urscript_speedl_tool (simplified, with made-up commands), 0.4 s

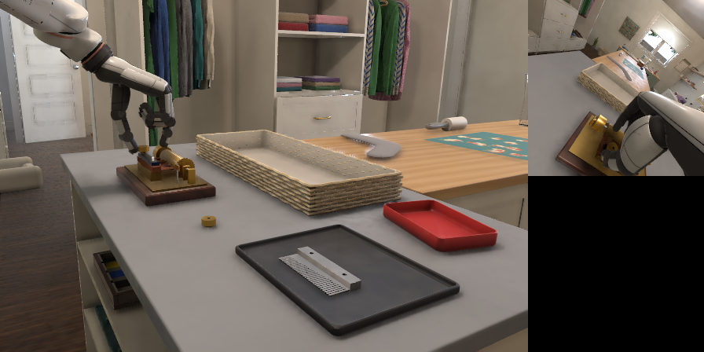R -247 193 989, 10 99 5, 86 -11 49, 28, tips 24 30 177, 22 97 178, 9 61 105, -14 57 93, -31 56 85. Camera 287, 0 26 97, 100 -2 0

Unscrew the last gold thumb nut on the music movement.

speedl(in_tool([-0.056, 0.010, 0.001, 0.00, 0.00, 0.00]), a=5)
rq_move(212)
set_thumb([-0.006, 0.006, -0.001])
set_index([0.000, 0.000, 0.000])
set_middle([0.000, 0.000, 0.000])
set_ring([0.000, 0.000, 0.000])
set_little([0.000, 0.000, 0.000])
